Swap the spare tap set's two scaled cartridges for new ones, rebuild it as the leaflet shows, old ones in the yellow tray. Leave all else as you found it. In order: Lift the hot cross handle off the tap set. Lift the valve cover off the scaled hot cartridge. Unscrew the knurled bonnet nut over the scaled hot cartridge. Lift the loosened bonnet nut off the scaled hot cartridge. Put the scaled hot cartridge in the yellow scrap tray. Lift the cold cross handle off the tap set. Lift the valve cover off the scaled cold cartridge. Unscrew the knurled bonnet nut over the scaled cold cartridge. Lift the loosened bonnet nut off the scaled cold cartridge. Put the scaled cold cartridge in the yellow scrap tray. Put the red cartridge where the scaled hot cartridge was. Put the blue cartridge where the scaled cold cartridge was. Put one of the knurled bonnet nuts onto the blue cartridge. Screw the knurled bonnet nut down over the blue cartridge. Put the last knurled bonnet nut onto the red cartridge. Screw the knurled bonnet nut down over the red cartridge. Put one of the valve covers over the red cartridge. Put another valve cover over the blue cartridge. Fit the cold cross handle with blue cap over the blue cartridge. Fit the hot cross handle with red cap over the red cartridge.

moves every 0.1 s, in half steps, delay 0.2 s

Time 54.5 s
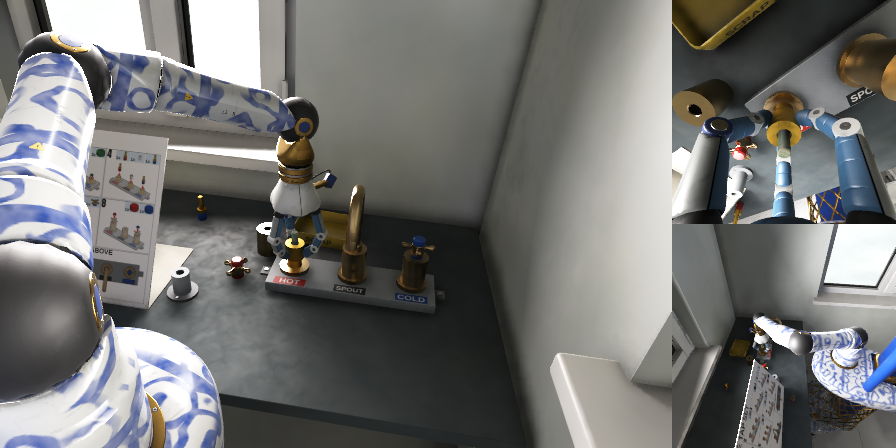C531 R487624430500600500557500418030t500477646i520512646m480511647e421537389

R500498500500392503500t500519490i476485485m528485483
R500496500502392501500e512478495
R500496500500392500500t500519491
R500496500500392500500
R500496500499390502500e515476495
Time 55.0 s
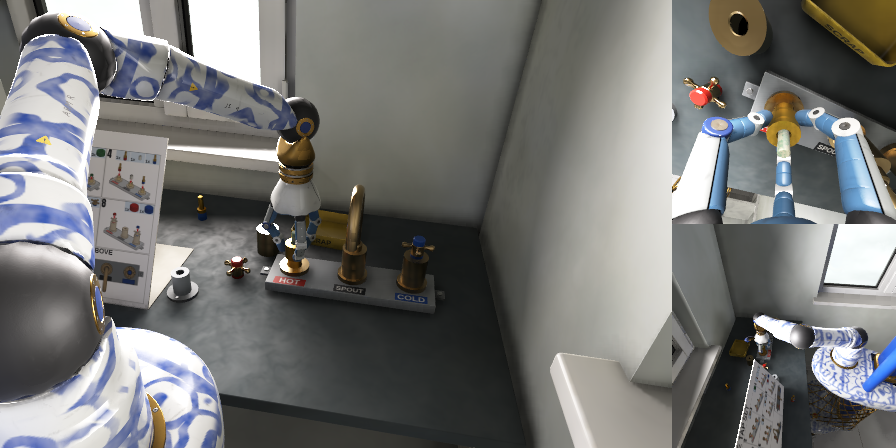C531 R487624430500600500600500507030t500477646i520512646m480511647e424531388

R500496500500390500500
R500496500500392500500e518474492
R500496500500392503500
R500496500499390502500e522478493
R500496500500392500500
